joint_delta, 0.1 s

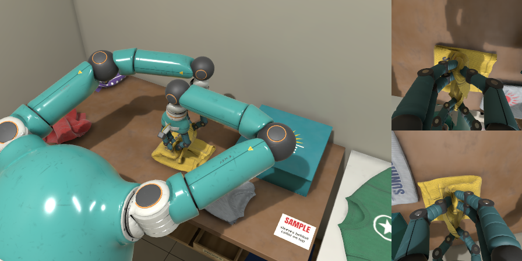R joints 130 70 -72 128 107 -83 -2, 403 -91 87, 6 15 -99, -1 99 15, 1, tips 0 -15 144, 12 3 146, -12 2 146. L joints 143 20 -91 60 -65 97 -21, 513 -91 84, -6 15 -99, -1 -99 -15, 0, tips 0 13 144, 12 -5 146, -12 -1 145. Torso joints 306. Base. Camera -275 -545 897, 64 35 -68, 48 -88 0

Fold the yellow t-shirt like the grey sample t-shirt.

R479521499514490513488499t500519491i500485492m500485492 L493476496477494496498500t500483492i500514493m500513493 B500500500
